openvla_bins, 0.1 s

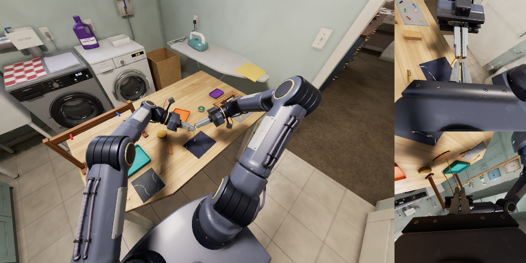R 4 -32 713, -90 44 4, 21 51 -83, 4. L -28 -16 716, 88 35 32, 12 49 -87, 4. Camera 717, 0 -63 -78

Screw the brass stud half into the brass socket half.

128 128 128 128 128 128 0 128 128 128 128 128 128 0
